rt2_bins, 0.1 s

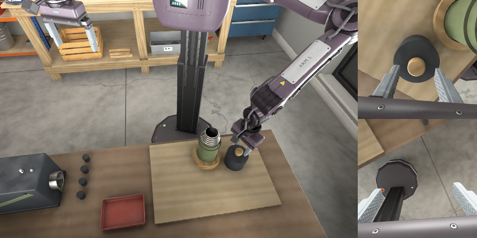R 407 -293 497, 0 0 -100, 0 -100 0, 110. L 421 292 136, 0 0 -100, -64 -77 0, 54. Base. Camera 901 136 860, -61 -13 -78, -22 97 2

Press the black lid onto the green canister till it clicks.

0 128 128 128 128 128 128 0 128 128 123 128 128 128 130 128 128 128
